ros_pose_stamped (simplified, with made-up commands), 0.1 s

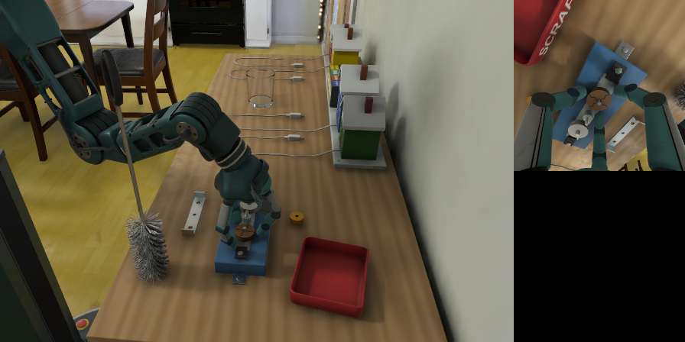R 457 -288 48, 0 0 -100, -95 32 0, 50, tips 0 -32 152, 30 17 153, -30 17 153. Base. Camera 359 -867 584, 17 81 -57, 98 -22 -1
pose: {position: {x: 0.4570, y: -0.2876, z: 0.0481}, orientation: {x: -0.584, y: 0.812, z: 0.003, w: 0.000}}
gripper: {position: 0.0500}
thumb: {thumb_x: 0.0000, thumb_y: -0.0316, thumb_z: 0.1525}
index: {index_x: 0.0296, index_y: 0.0171, index_z: 0.1528}
middle: {middle_x: -0.0295, middle_y: 0.0170, middle_z: 0.1529}
base: {forward: 0.0000, left: 0.0000, turn_left: 0.000}

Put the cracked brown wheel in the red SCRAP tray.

pose: {position: {x: 0.4567, y: -0.2876, z: 0.0488}, orientation: {x: -0.584, y: 0.812, z: 0.002, w: 0.000}}
gripper: {position: 0.0476}
thumb: {thumb_x: 0.0000, thumb_y: -0.0320, thumb_z: 0.1526}
index: {index_x: 0.0276, index_y: 0.0161, index_z: 0.1528}
middle: {middle_x: -0.0275, middle_y: 0.0160, middle_z: 0.1529}
